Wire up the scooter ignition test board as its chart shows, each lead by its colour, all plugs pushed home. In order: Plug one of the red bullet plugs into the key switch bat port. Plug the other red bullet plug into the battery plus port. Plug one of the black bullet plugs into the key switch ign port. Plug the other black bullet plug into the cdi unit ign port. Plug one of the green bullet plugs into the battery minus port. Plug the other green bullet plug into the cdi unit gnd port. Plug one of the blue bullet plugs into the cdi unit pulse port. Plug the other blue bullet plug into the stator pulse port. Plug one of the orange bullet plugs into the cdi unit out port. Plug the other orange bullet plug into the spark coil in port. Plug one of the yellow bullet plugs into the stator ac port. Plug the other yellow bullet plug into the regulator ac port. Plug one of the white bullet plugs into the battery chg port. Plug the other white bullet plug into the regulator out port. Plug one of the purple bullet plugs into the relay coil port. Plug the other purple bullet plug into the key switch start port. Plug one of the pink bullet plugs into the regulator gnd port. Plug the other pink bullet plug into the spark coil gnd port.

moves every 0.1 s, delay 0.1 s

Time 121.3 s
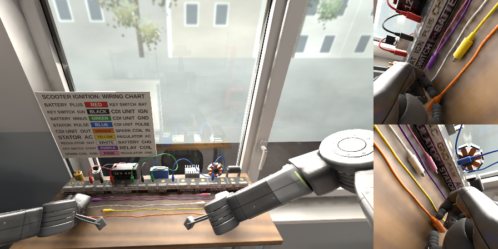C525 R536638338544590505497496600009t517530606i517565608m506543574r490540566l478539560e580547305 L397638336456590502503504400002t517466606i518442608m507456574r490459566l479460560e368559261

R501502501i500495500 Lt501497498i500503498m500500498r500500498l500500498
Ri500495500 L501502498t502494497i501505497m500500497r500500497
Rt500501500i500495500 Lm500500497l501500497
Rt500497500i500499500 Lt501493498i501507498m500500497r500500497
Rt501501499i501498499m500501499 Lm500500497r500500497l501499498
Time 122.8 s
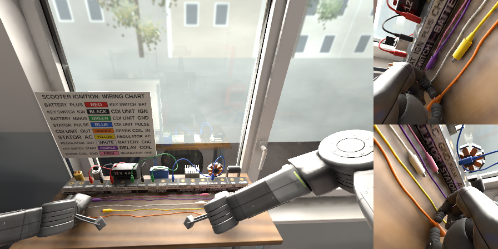C525 R536638338544590504497497600001t518535605i518557607m507543566r491540559l479539554e579547305 L398638335456590502503503400001t517465606i518443608m507456563r490458557l478459552e368559261

R498477498t500502499i501497499m500501498 L510469501500497500500t501497498i501504498r500499499
R499475499500501501500r499502499l500501499 L516467502500494499500t501498499i501503499m500500501r500499501
R502476501500503501500m500501500r499502500l500501500 L525467506500490497500m500500502l501500501
R507476504499506502500m500500501 L533468509499485496500e520482533
R512476506499509503500 L540468510499482495500t500497499i500503498r500500501e527481540
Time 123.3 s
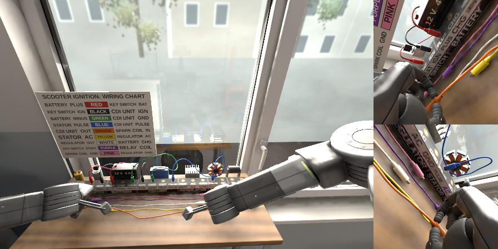C525 R536627339543590503500497600001t518535606i519557608m507544564r490542557l478541552e582539302 L406623337459591498512503401001t518466606i519443608m507455564r490457557l478458551e372552267

R517477508499512504500 L543468511500480495500l500501501e533480540
R519477508500514504500 L542470510501480494500
R520478508500514504500 L541471511501481494500
R519476509500514504500 L538474513502482492500m500500501
R519477508500515504500 L534480515504483490500
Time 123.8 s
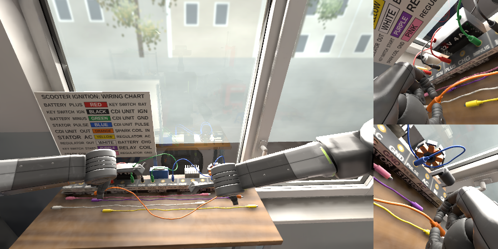C525 R542617342537593495519498598001t518535606i519557608m507544565r490542558l478541552e587535298 L424609341470594487542501409001t518466606i518443608m507455564r490457558l478459553e384545281

R519478508500515504500 L530486516507485489500
R518479509501514505500 L527490517509486488500
R517481510502513506500 L526492518510487488500
R514485511503512507500 L525492519511487488500
R512490511504511508500 L525492519511487488500
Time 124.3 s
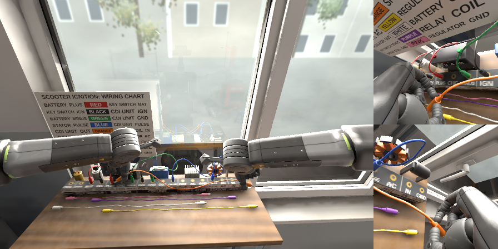C525 R551607346527596488542500591001t518535606i519557608m507544565r490542558l478541552e593533293 L440603350491599493564500423001t518466606i518443608m507455565r490457558l478459553e395544290

R511492512505510509500 L525492518512487489500
R510494513506510509500 L526492518512487489500
R510494513507509509500 L526492518513487490500
R510494513507509509500 L524493518514486490500
R510494513507510509500 L523494516514487491500
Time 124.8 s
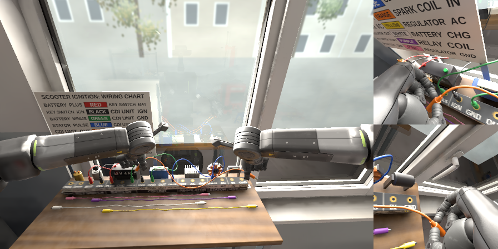C525 R556603354508599494559500581001t518535606i519557608m507544565r490542558l478541552e600535289 L455599362511598516581500442001t518466606i518443608m507455565r490457558l478459553e405547296

R509494512507510509500 L520498512514488492500
R509494512508510509500 L516504507515488492500
R509494512509509509500 L512508502516488492500
R509494513509509508500 L509511499517489493500
R509493513509510507500 L508513497517489494500
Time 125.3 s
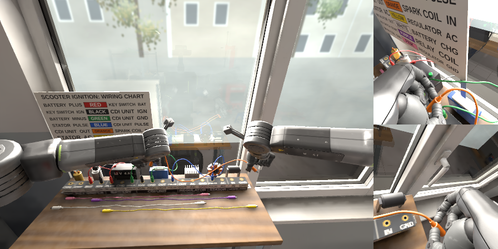C525 R561600361492599507572500570001t518535606i519557608m507544565r490542558l478541552e604538287 L464600368518588543592500461001t518466606i518443608m507455565r490457558l478459553e410551300

R508493512509510507500 L508513497517489494500
R508494512509509507500 L508513497517490494500
R508495512509509507500 L507514496517490495500e515507506
R503497510510509507500 L507514496517489496500e521498507
R496501506510509507500 L508513497518489497500e528494508
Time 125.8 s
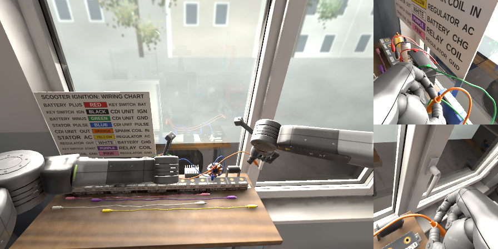C525 R565598369483596524582500557001t518535606i519557608m507544565r490542558l478541552e606540286 L468607367515570570598500478001t518466606i518443608m507455565r490457558l478459553e416556303

R489507502510509506500 L508513498517489497500e531498508
R482511500511509506500 L507513498517489498500e533507508
R477515498512508506500 L505514500514491498500e526514506
R476515497512507506500 L503514502510494499500
R476514496511507505500t501503499i500496498m500500501l500500501 L501514505506496500500
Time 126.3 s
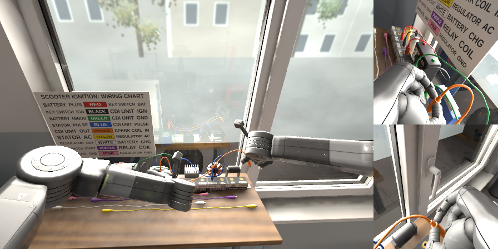C525 R558602371478588542589500545001t518535606i519557608m507544565r490542558l478541552e604543288 L471612368505549587600500494001t518466606i518443608m507455565r490457558l478459553e428558305

R477514496511507505500 L500514507503498500500
R480512497510506504500 L499512508
R485509497507505503500e488506510 L498508506
R491504498504503502500 L499505503
hold
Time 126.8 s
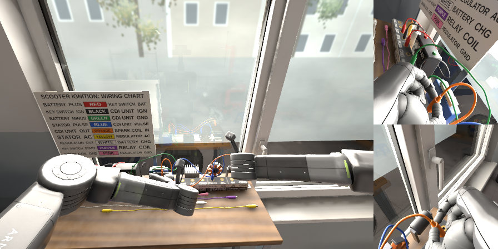C525 R549608370477578559594501535001t518535606i518557608m507544565r490542558l478541553e599548294 L471618371502544590600500498001t518466606i518443608m507455565r490457558l478459553e433563306

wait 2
R499499499
hold
R498499499 L498499499
R498499499 L497499499
hold
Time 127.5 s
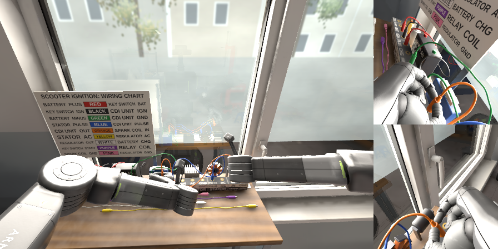C525 R548609370477577560594501534001t518535606i518557608m507544565r490542558l478541553e598548295 L471619372502544590600500498001t518466606i518443608m507455565r490457558l478459553e432564306

hold
hold
L500500499500500501500
L500501498500500502500
L500502498501500503500
L499502498501500503500
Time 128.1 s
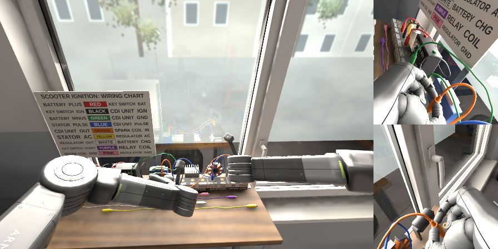C525 R547609370477577560594501534001t518535606i518557608m507544565r490542558l478541553e598548295 L471620372501544590600502498001t518466606i518443608m507455565r490457558l478459553e433564306

L499503498
L499504499
L499504499
L499504499
Lt500496498i501505498
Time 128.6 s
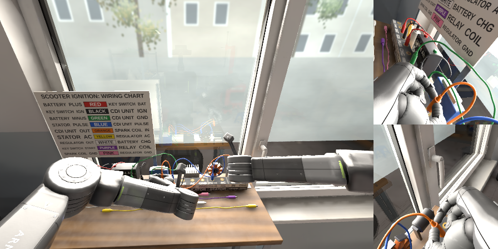C525 R548609370477577560594501534001t518535606i518557608m507544565r490542558l478541553e598548295 L471621371500543590600504498001t518465606i518443608m507455565r490457558l478459553e434565306

Lt500495498i501506498m500500499r500500499l500499499
Lt500494497i501506497
Lt500493497i501507497m500500498
Lt500492497i502508496
Lt501487494i503512493
L500501498t501482490i503517489
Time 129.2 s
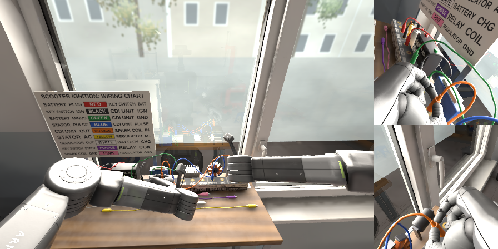C525 R548609370477577560594501534001t518535606i518557608m507544565r490542558l478541553e598548295 L471622372500543590600504498001t519465606i519443608m507455563r490457557l478458552e434566306

Lt501482489i504518489
L501502497
L501503497t501481488r500499499
L501504497i504518488
L502505497
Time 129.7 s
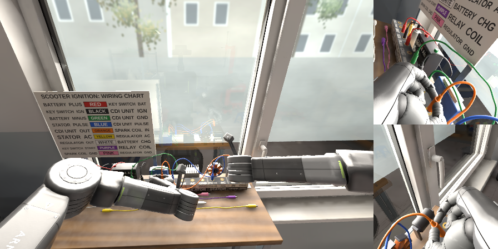C525 R547609370477577560594501534001t518535606i518557608m507544565r490542558l478541553e598548295 L471622371500543590600504498001t519465606i519443608m507455563r490457556l478458552e434566306

L502506497499500500500
L502507498
L502507498
L502508497
R499499500 L502508497
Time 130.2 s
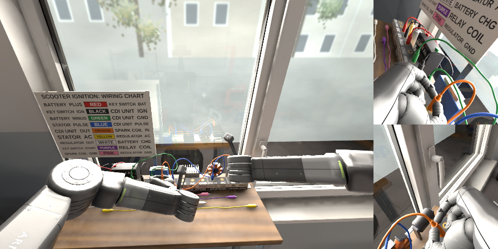C525 R548609370477577560594501534001t518535606i518557608m507544565r490542558l478541553e598548295 L471623371499543590600505499000t520464606i518443609m507455563r490457556l478458551e435567306

L503509497
L503509497
L503508498
hold
hold
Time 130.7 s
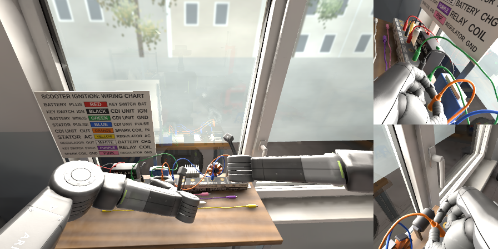C525 R547609371477577560594501534001t518535606i518557608m507544565r490542558l478541553e598548295 L471624371499543590600505499000t520464606i518443609m507455563r490457556l478458551e436568306

hold
L502505497t500483489l500500499
R500499499501501500500 L502504497t499487493i503514491m500500502r500501502l501501501
R500500499503502500500 L501502498500500500500t498497498i501504496m500501506r500501503l501503503
R499501498505503501500 L501500497t498504501i500496499m499501510r500503508l501502507
R499502498509505502500 L500498494t497505502i499495499m499501508r500502507l500501504
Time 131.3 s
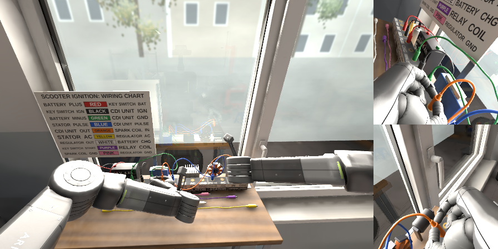C525 R548609370478574563595500532001t518535606i518557608m507544565r490542558l478541553e597549295 L471624371499543590600505499000t520464605i518441608m507456569r490458560l479461555e436568306

R499503497513507503500 L499495489t497506502i499495500m500500502l500500503
R499505496516509503500 L498491484t498505501i499498500m500500502r500500502l500500502
R499506496516510503500 L496490479499501500500t499501499m500500502r500500502
R499507497516510503500 L491490479495503500500t500499499i500501500
R499507498515509502500 L484491481492505500500l501500501
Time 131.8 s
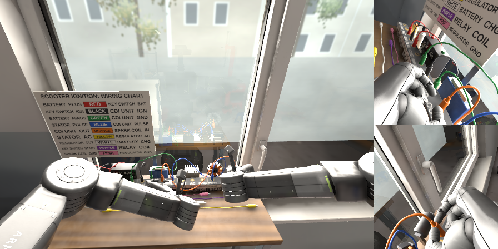C525 R548611370485557580598499519001t518534606i518557608m507544565r490542558l478541553e595554298 L470622364501544590600505497007t517469607i518437608m506457574r490460566l478461559e433565306

R499509501512507501500 L478490484488508500500t501499500e468474494
R498510504509505500500 L474491486485510501500e462469490
R499512507 L471490487483511502500
R499512507 L471491487483511502500
R500510506 L472490488484511503500
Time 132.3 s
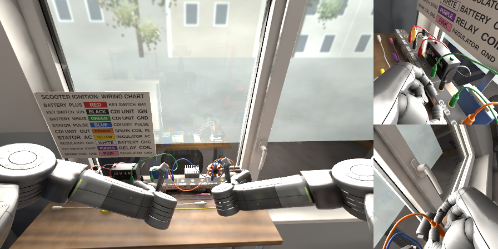C525 R548616373492544590599498510001t518534606i518557608m507544565r490542558l478541553e589562301 L459618356512564576598504481006t518468607i518437608m506457574r490460566l479461559e416553302

R499506504 L472490488484511503500
R499503502 L472490488484511504500
R500500500 L472490488484511505500
L472490488484512506500
L472490488484512506500
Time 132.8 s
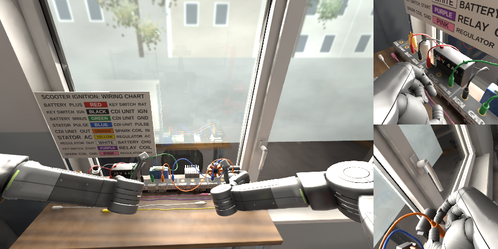C525 R548619374492544589599498510001t518534606i518557608m507544565r490542558l478541553e588564302 L446615350520583552592502461006t518468607i518437608m506457574r490460566l479461559e397543291

L473490488485511507500
L473490488485511508500e477494476
L473491488485512509500e476503477
L473491488486512509500e478505478
L474491489487511509500
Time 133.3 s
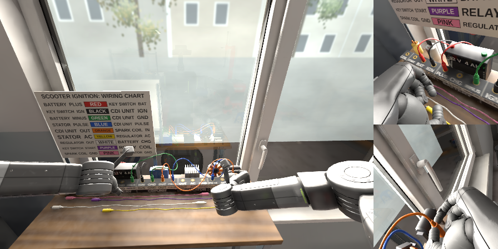C525 R548619374492544589599498510001t518534606i518557608m507544565r490542558l478541553e588564302 L431610343515596522581501441006t518468607i518437608m506457574r490460566l479461559e382539276

L476491489488510509500
L481492492490508507500
L488495494493505505500
L494497497497503503500
hold
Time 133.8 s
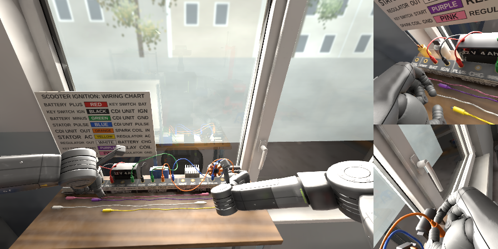C525 R548619374492544589599498510001t518534606i518557608m507544565r490542558l478541553e588564302 L422608339506600506573500432006t518468607i518437608m506457574r490460566l479461559e378537270

hold
Rt499503499
hold
hold
hold
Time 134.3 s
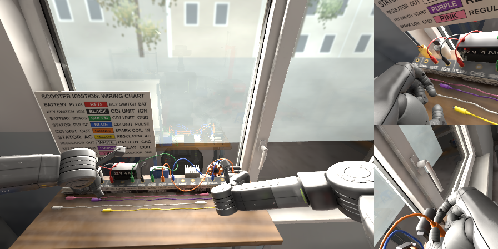C525 R548619374492544589599498510001t517535606i518557608m507544565r490542558l478541553e588564302 L422608339506600506573500432006t518468607i518437608m506457574r490460566l479461559e378537270

R502499499 L502499499
hold
hold
hold
R500500499500500501500
R500501499500500502500
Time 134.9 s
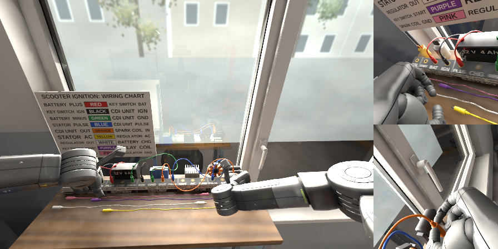C525 R548619374492544589599498510001t517535606i518557608m507544565r490542558l478541553e588564302 L422608339506600507573500432006t518468607i518437608m506457574r490460566l479461559e378537271

R501503499500500503500
R501503499
R501504499
R500504499
R500504499
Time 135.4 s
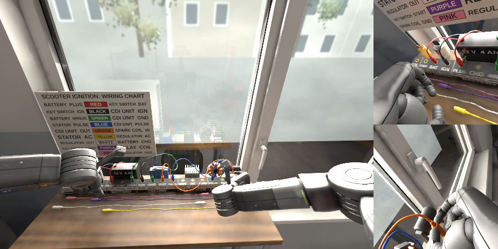C525 R548621374491544589599501510001t517535606i518557608m507544565r490542558l478541553e589565302 L422608339506600507573500432006t518468607i518437608m506457574r490460566l479461559e378537271

R500503499
Rt501503499i501496498
R501502498t501504499i501495498m500500499l501500499
Rt501505498i501494497m500501498r500500499
Rt500506498
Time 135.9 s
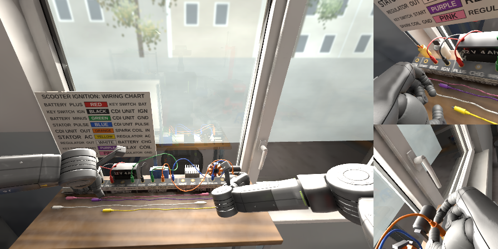C525 R548622375491544590599501510001t518535606i519557608m507544565r490542558l478541553e588566302 L422608339506600507573500432006t518468607i518437608m506457574r490460566l479461559e378537271

Rt500507497i501493496r500501498l500500499
Ri502492496m500500499
hold
Rt500512494i502488493
R500501498t501517490i503484489
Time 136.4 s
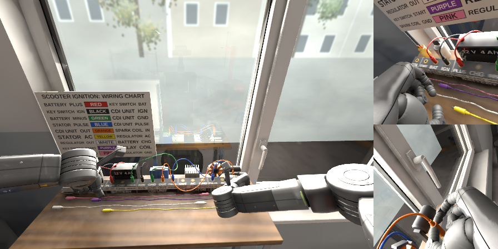C525 R548622374491544589599501510001t519535606i520556608m507545563r490543556l478541551e589566302 L422608339506600507573500432006t518468607i518437608m506457574r490460566l479461559e378537271

R500501497t501518490
R501501496t501519489i500484489
R500503496i503483488
R499504496
R499506497i504482487
